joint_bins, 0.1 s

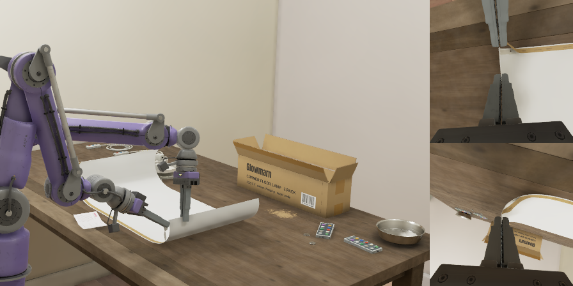R joints 17 8 160 -2 27 -9, 376 -321 97, 77 -28 -57, 19 96 -22, 2. L joints -42 59 89 10 87 28, 446 -336 99, -22 -17 -96, 19 96 -21, 2. Torso joints 274. Camera -850 -1520 768, 75 62 -24, 64 -77 2

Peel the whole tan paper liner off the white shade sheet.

128 128 128 128 128 128 14 128 128 128 128 128 128 0 128
